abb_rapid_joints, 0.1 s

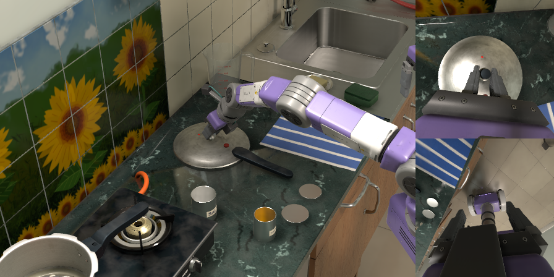R joints -31 29 -8 104 -17 57 34, 421 -36 259, 0 0 -100, 0 -100 0, 94. L joints 33 65 13 52 -57 26 33, 667 484 60, 51 26 -82, 44 -90 0, 25. Torso joints 276. Camera -942 882 1264, 78 -19 -60, -26 -97 -4
T_ROB_R: MoveAbsJ [-31.1,29.0,-8.3,103.6,-17.1,57.1,34.0], vmax, fine, tool0;
T_ROB_R: g_MoveTo 94.0;
T_ROB_L: MoveAbsJ [32.7,65.5,12.9,52.2,-57.1,25.6,32.9], vmax, fine, tool0;
T_ROB_L: g_MoveTo 25.3;
Set_torso [276.2];

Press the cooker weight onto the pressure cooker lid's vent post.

T_ROB_R: MoveAbsJ [-31.0,29.2,-8.3,103.3,-17.1,57.2,34.0], vmax, fine, tool0;
T_ROB_L: MoveAbsJ [32.8,66.8,12.5,51.3,-57.2,25.0,32.9], vmax, fine, tool0;
T_ROB_L: g_MoveTo 15.6;
